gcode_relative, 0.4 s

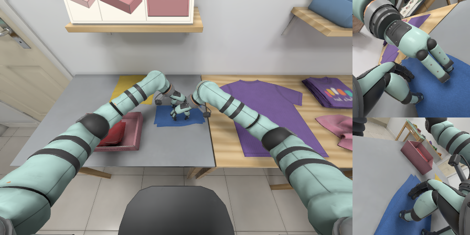R 499 -21 777, 0 0 -100, -2 100 0, 40, tips 12 13 105, 18 66 105, 3 66 105. L 571 -16 777, 0 0 -100, -7 100 0, 40, tips 13 -13 104, 17 -65 105, 4 -66 105. Base. Head 0 45. Camera 182 0 1281, 54 0 -84, 0 -100 0

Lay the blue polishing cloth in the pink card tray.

T1 G91 G1 X-0.8 Y0.4 Z-5.3 A0.0 B0.0 C0.0 S40.1
T2 G91 G1 X-0.6 Y0.4 Z-6.2 A0.0 B0.0 C0.0 S40.1
